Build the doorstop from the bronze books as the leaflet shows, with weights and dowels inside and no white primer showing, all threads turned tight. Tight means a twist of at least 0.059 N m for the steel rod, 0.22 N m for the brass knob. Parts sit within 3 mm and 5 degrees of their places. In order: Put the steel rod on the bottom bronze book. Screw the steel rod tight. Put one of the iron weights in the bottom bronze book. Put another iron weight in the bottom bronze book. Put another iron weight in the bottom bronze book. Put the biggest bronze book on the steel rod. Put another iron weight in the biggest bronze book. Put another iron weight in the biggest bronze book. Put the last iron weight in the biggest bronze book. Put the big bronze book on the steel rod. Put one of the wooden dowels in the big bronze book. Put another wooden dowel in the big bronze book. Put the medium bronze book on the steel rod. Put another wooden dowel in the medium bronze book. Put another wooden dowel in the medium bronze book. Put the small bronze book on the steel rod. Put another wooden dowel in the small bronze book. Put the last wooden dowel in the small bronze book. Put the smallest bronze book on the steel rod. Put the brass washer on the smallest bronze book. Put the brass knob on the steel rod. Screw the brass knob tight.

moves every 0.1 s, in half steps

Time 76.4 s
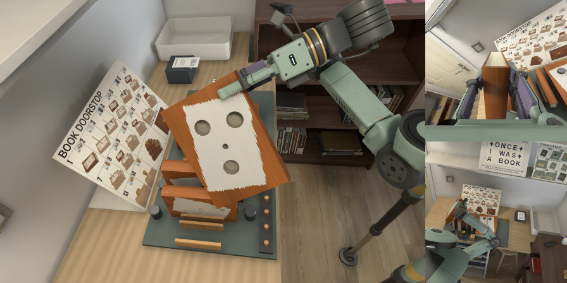C549 R500577350408538489513555582040e571616421

R491516603463500511500e527628524
R490522600462500508500e527626514
R491528603464500507500e527622504
R491530603464498507500
R490530600464498507500
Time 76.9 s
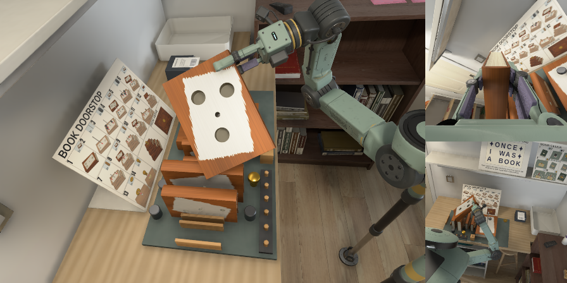C549 R498584378406527477507578562040e578649424

R492530602462498505500
R492532602462498505500
R490532600463496504500
R490532600463496504500
R492532602462496502500
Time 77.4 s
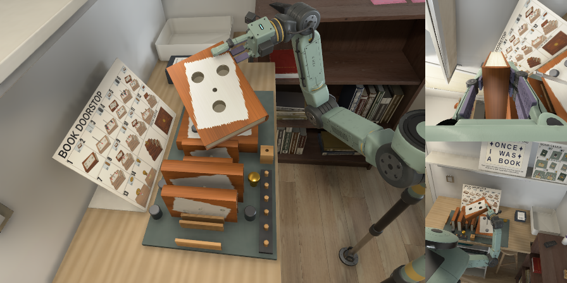C549 R495594406407516466502593536040e583668420

R492532602462496502500
R491530596460494501500
R492528589460494501500e491522485
R494526570467496502500
R495522550476498501500
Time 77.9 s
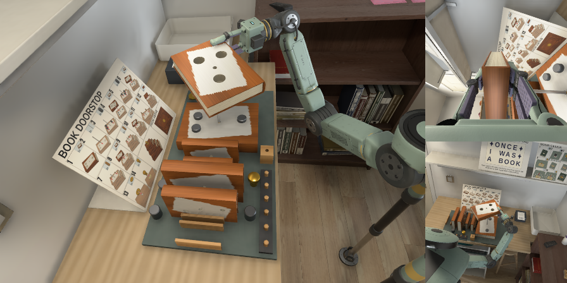C549 R493603431410503456500600507040e583674417

R496512527
R498504512490502500500
R499502504
R502500501492500501500
R501498498490498502500
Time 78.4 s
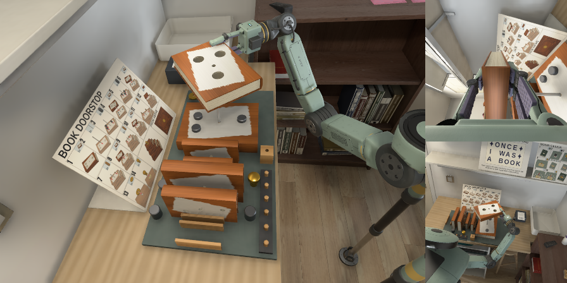C549 R492606436410502457501600503040e583674417

R501496498487500503500
hold
hold
hold
R501494498492500501500
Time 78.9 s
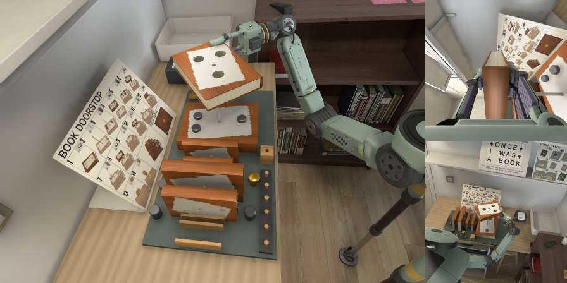C549 R492606435410500457500600501040e583675416

R498500499490500502500
R497508497490500502500
R496516499490500502500
R498518499
R500524500
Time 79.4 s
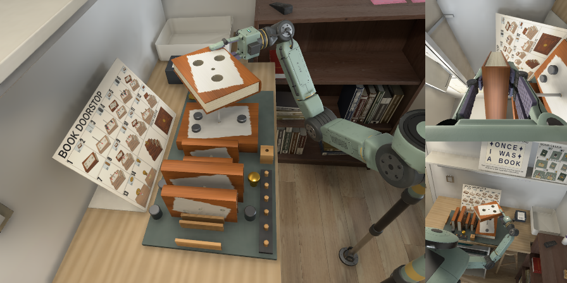C549 R492611435410499457499600499040e583678414

R501532498494498501500
R503542500494498501506
R507542501494500501500
R522534495
R547522490493498499500
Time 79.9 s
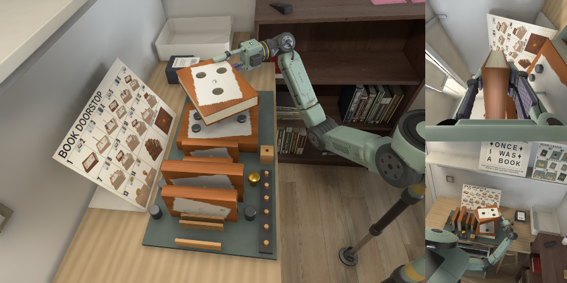C549 R494621435409499458499600499040e586686410

R565516481
R570518472503492500500
R566514461
R559512453
R553512445
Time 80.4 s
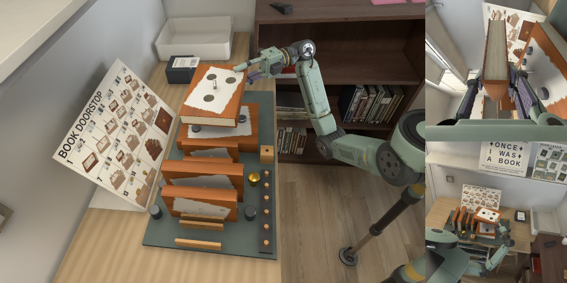C549 R511626426409502458501600502040e594695405

R543514437496490502500
R534516430
R523518428
R511516426500494503500
R501510423
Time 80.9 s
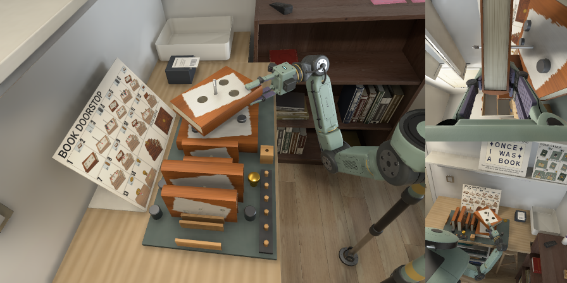C549 R518631409410502455502600500040e598704394

R489512424
R479518424501492506500
R479528444
R486544470
R496550489
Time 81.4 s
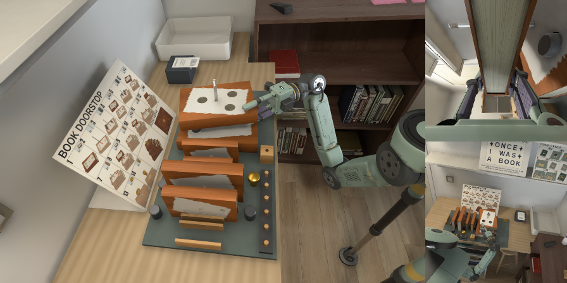C549 R514640396412501453501600499040e597712382

R498548496
R498536496503496503510
R497514497503496505507
hold
hold
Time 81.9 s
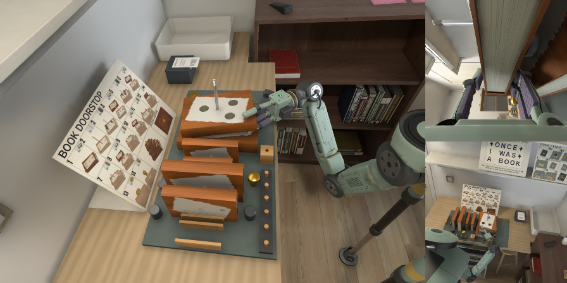C549 R514646395412500452500600500048e598716375

R508498496502500501500
R523498488
R535498482
R539498480
R528500484
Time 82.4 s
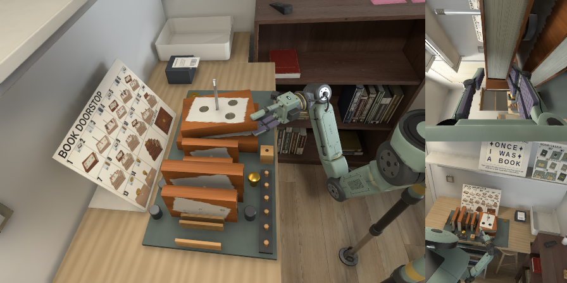C549 R521646391412500453500600500048e600717372

R515500491
hold
hold
R500498497
R498500496
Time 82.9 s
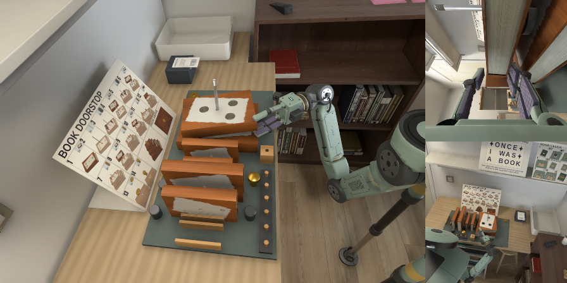C549 R521646390412500452500600500048e600718371

R501508496
R503516497
R511514493
R520506488
R524504486
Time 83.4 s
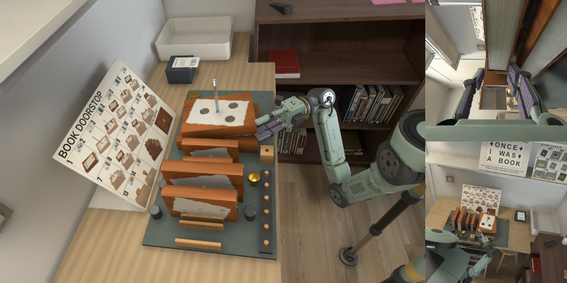C549 R524649388412500452500600500048e601719367

R524504489
R519500490
R519500490
R522500489
R524500489
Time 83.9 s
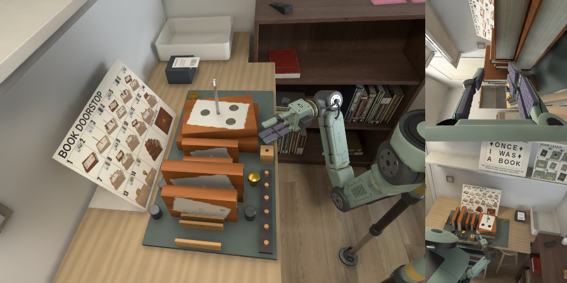C549 R529649385412500452499600500047e602720363

R513500493
hold
hold
R500478500501500496500
R500450500504500493500
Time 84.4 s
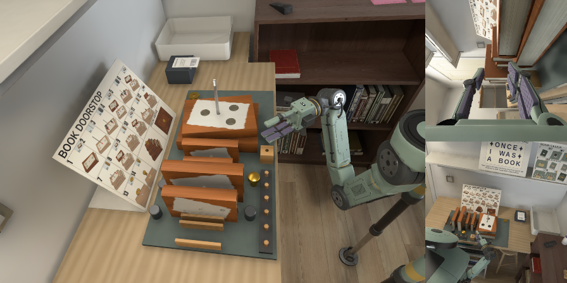C549 R530646385412502452502600501047e603720364

R498424499511498486500
R492408494516496480494
R473410483519496474500
R453420469521496471500
R433446456521496471500
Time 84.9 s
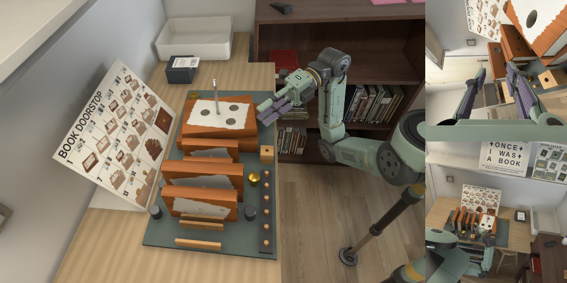C549 R523624380418530451524595518041e597697402

R416468447521496471500
R411488445519496474500e419406545
R407496443517496475500
R409500441516496477500
R407498440516496477500
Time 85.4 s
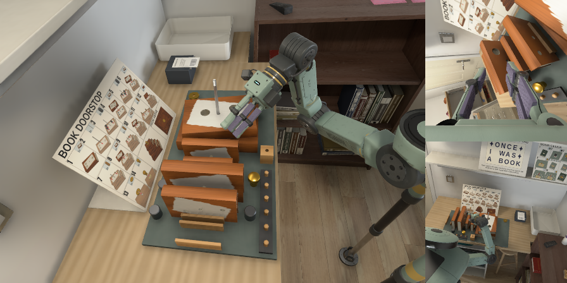C549 R498622365431557455545582535041e576670416

R409498444516496477500e433396510
R409500444516496477500e435394501
R409500444516496477500e421402480
R409500441517494475500e411408461
R409500441517494475500e420400456
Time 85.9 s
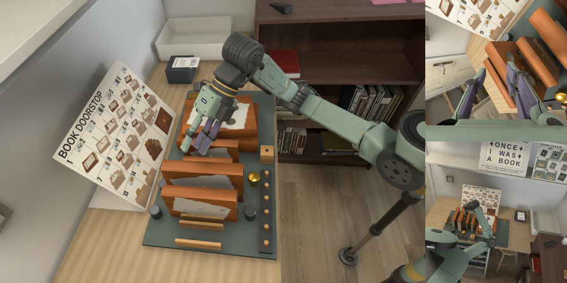C549 R474621350449578463560563549041e555642413

R407500443516494477500e429396447
R409498444515494476500
R410502442515494476500
R412520444517494473500e433420399
R415534449520494472500e436428383
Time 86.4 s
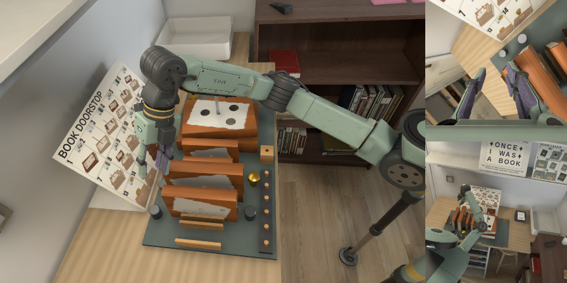C549 R450623335474593474570537561041e534616392

R436560461521492471500
R459588474520492470500
R478606489518492471500e469508431
R493608496516494474500e478518454
R499590502511496480500
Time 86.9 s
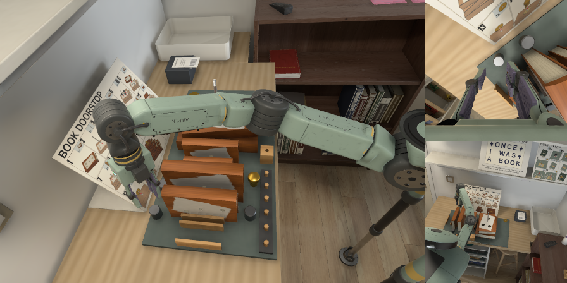C549 R442646330501599489572507569041e523613368

R502566501509496486500
R502542501506496492500
R501522498504498495500
R500512500
R500508500
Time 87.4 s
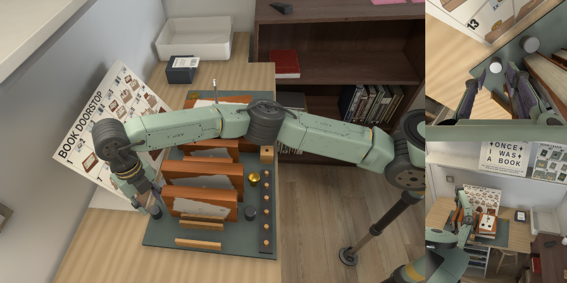C549 R442654330507599493571500571041e520617364

hold
hold
hold
R497514500
R497528500
R498532499
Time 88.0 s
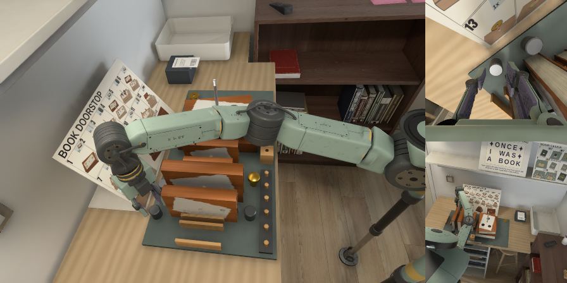C549 R442658330507599493571500571041e520619365

R498524499
R500512500
R500504500
hold
R500500500500500500460
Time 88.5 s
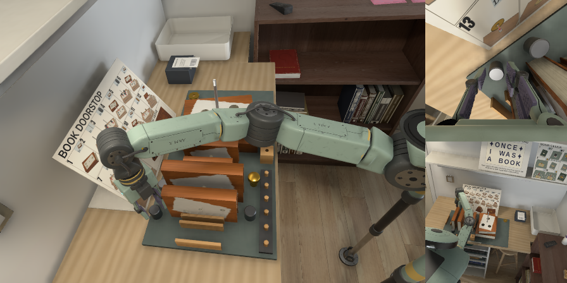C549 R442661330507599493571500571041e520620366

hold
hold
hold
hold
hold
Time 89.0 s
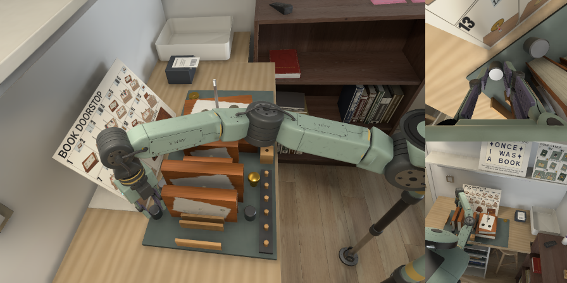C549 R442661330507599493571500571031e520620366

hold
hold
hold
hold
R498478499
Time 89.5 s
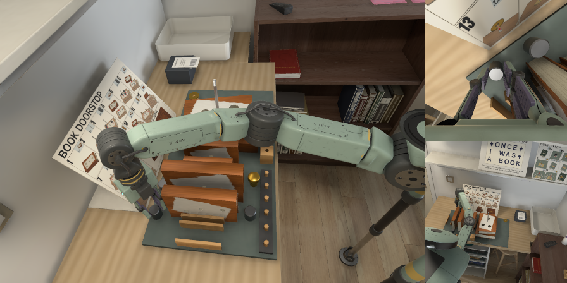C549 R442661330507599493571500571031e520620366

R498454499
R497424497502502504500
R493404496504504508500
R494394498502504510500
R502394501502504510500
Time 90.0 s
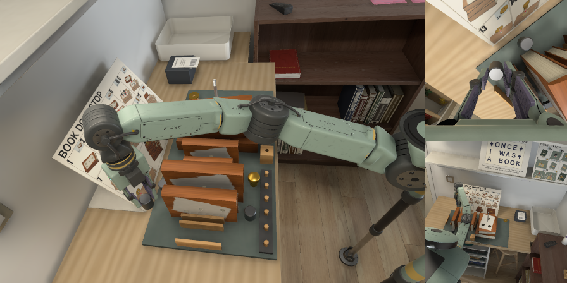C549 R441641330502600494572503569031e521609359

R523400513503506513500
R547414525503506513500
R569438538503506513500
R583460544502506510500
R593474550501506508500e566486616
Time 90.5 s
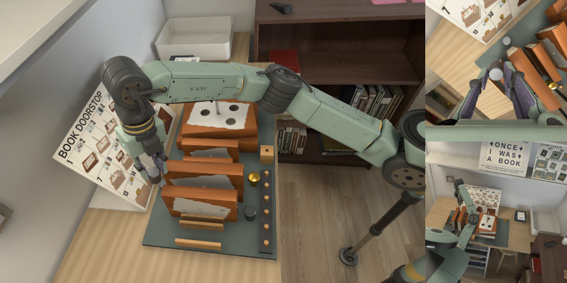C549 R454621337490599498575509565031e531600378

R593482550501504506500e572488602
R596486550501504506500e573490591
R596484550501504506500e574498583
R592482555502504507500
R588482559501504508500
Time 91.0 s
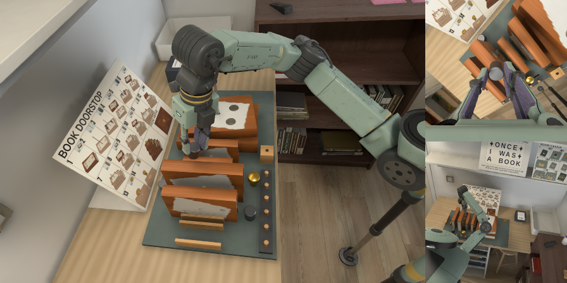C549 R479616350481598500577515562031e552598403

R582482567501506508500e602486565
R575482576501506506500e604484556
R563480585497506497500
R552480591494508488500e565494527
R534480597492510481500e557480513
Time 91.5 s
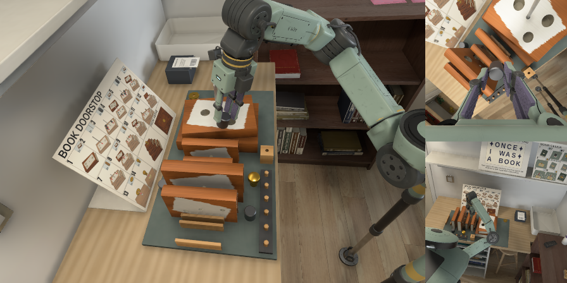C549 R498611371480598499580517557031e575596416

R522478603492510481500
R511478607492510481500
R501480607492510481500e508478491
R498488604494510479500e508456478
R501498604495510481500e507448472
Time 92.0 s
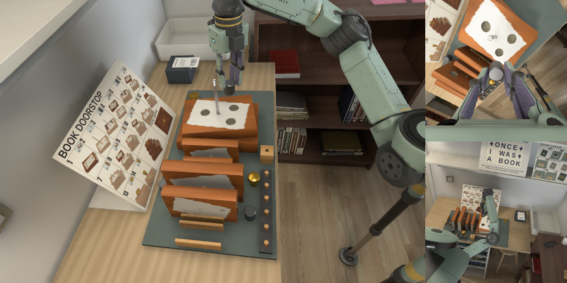C549 R501606399498600492587505549031e580589414

R504534583497508487500e509482492
R505570561501504493500e517520517
R505596538
R506596518
R506584505
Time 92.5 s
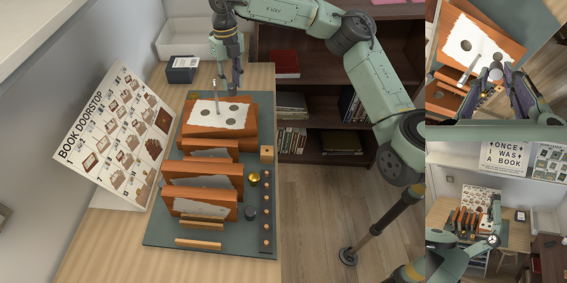C549 R502624414505599491589500546031e585593418

R505558504
R503536503
R502520501
R500508500
hold
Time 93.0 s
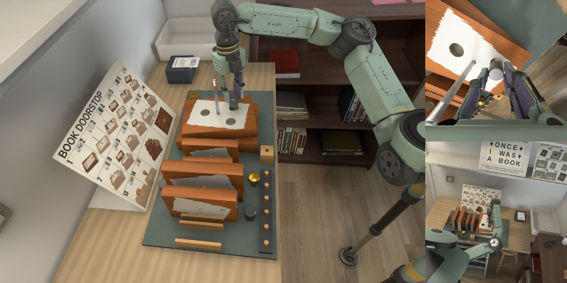C549 R503634414505599491589500546031e587598421

R500500500
hold
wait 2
R502512501
R500524503
R500528503
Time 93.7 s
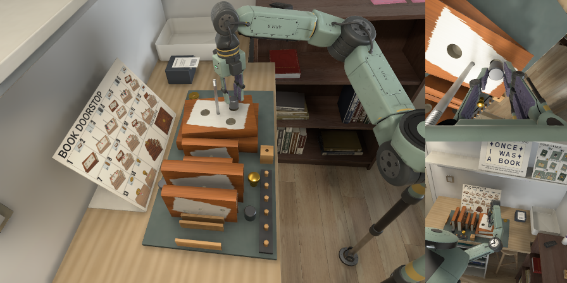C549 R503637414505599491589500546031e588599421

R502524501
R503526500
R501526498500500500510
R501518498
hold
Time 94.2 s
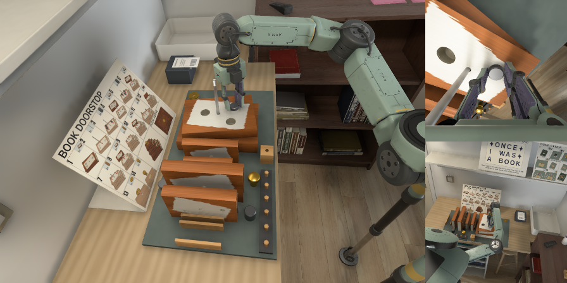C549 R503644414504599491589500546035e589602423

hold
hold
hold
R500478500
R502456494499496502500
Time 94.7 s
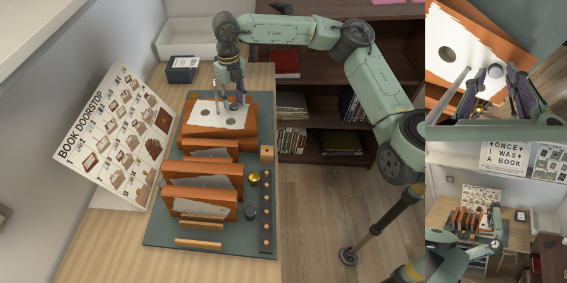C549 R503641414505599491589500546041e589601422

R511442468500488503500
R522444438502482504500
R531456417503480505500
R535474407503478505500
R534484404502480504500
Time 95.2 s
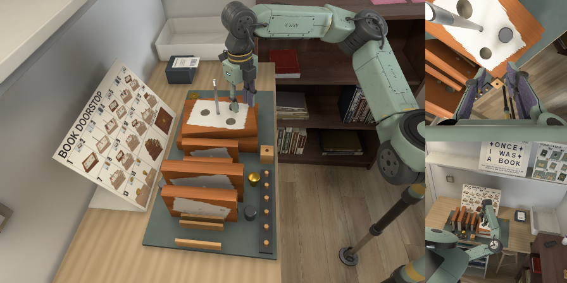C549 R510629395501600494579503561041e593594420

R532488400500480503500
R528488399500482503500
R521486398502482504500
R515486393502480504500e472484487
R508488393500480503500e448500488
